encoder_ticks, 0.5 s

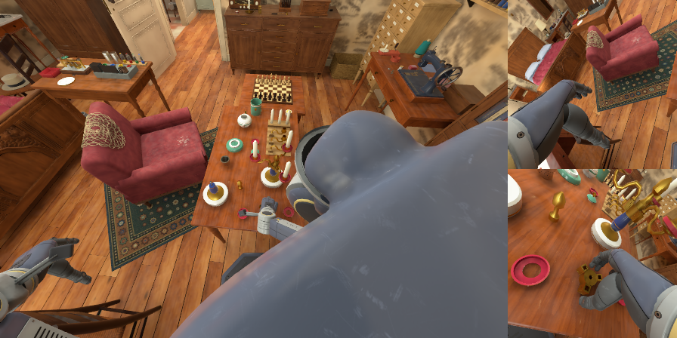R joints -11 -30 2 85 -46 -48 96, 244 -290 32, 0 0 -100, 55 -84 0, 65, tips 15 7 125, 24 87 125, 7 87 125, -10 40 66, -21 39 60. L joints 35 16 -26 126 12 -103 -1, 421 240 385, 0 0 -100, -100 0 0, 96, tips 15 12 123, 21 -106 124, 4 -106 125, -13 -107 122, -28 -104 102. Torso joints 804. Base. Head -45 57. Camera 81 -49 872, 38 -38 -84, -71 -71 0
1926,1702,2071,3018,1525,1500,3136,65,15,7,125,24,87,125,7,87,125,-10,40,66,-21,39,60,2449,2228,1748,3483,2182,877,2038,96,15,12,123,21,-106,124,4,-106,125,-13,-107,122,-28,-104,102,804,0,0,2048,1537,2700

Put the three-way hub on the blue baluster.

1928,1716,2070,2982,1509,1515,3155,55,15,12,125,24,81,125,6,83,125,-10,40,66,-21,39,60,2449,2228,1748,3483,2182,877,2038,96,15,12,123,21,-106,124,4,-106,125,-13,-107,122,-28,-104,102,804,0,0,2048,1537,2700
